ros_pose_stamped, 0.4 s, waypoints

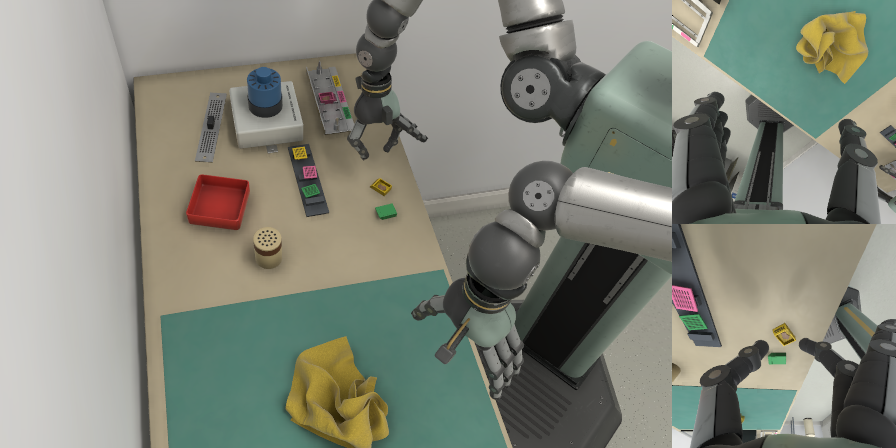R 136 -502 85, 7 17 -98, -91 41 1, 35, tips 0 -27 145, 23 101 131, 0 25 146, -23 101 131. L 479 -80 274, 0 0 -100, 0 -100 0, 126, tips 0 76 145, 23 -74 147, 0 -74 147, -23 -74 147. Base. Camera 909 22 1101, -45 -36 -81, -67 74 4
right_pose: {position: {x: 0.1359, y: -0.5015, z: 0.0850}, orientation: {x: -0.542, y: 0.835, z: 0.055, w: 0.075}}
right_gripper: {position: 0.0347}
right_thumb: {thumb_x: 0.0000, thumb_y: -0.0272, thumb_z: 0.1451}
right_index: {index_x: 0.0230, index_y: 0.1010, index_z: 0.1307}
right_middle: {middle_x: 0.0000, middle_y: 0.0252, middle_z: 0.1462}
right_ring: {ring_x: -0.0230, ring_y: 0.1008, ring_z: 0.1308}
left_pose: {position: {x: 0.4788, y: -0.0796, z: 0.2743}, orientation: {x: -1.000, y: 0.000, z: 0.001, w: 0.001}}
left_gripper: {position: 0.1261}
left_thumb: {thumb_x: 0.0000, thumb_y: 0.0757, thumb_z: 0.1449}
left_index: {index_x: 0.0230, index_y: -0.0740, index_z: 0.1466}
left_middle: {middle_x: 0.0000, middle_y: -0.0740, middle_z: 0.1466}
left_ring: {ring_x: -0.0230, ring_y: -0.0740, ring_z: 0.1466}
base: {forward: 0.0000, left: 0.0000, turn_left: 0.000}

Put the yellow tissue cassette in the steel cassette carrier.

right_pose: {position: {x: 0.1525, y: -0.4679, z: 0.0466}, orientation: {x: -0.641, y: 0.760, z: 0.070, w: 0.081}}
right_gripper: {position: 0.0349}
right_thumb: {thumb_x: 0.0000, thumb_y: -0.0271, thumb_z: 0.1452}
right_index: {index_x: 0.0230, index_y: 0.1032, index_z: 0.1285}
right_middle: {middle_x: 0.0000, middle_y: 0.0253, middle_z: 0.1461}
right_ring: {ring_x: -0.0230, ring_y: 0.1033, ring_z: 0.1284}
left_pose: {position: {x: 0.4787, y: -0.0798, z: 0.2744}, orientation: {x: -1.000, y: 0.000, z: 0.001, w: 0.000}}
